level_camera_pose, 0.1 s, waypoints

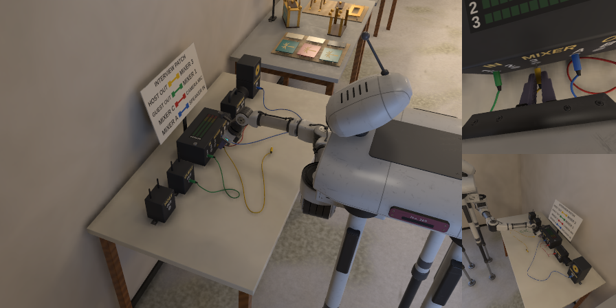R -44 1307 1580, -45 87 20, 39 -1 92, 10. Base. Camera 1361, 0 65 76, 100 0 0
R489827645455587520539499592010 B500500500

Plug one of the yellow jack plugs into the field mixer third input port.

R487827647454587520540499592000
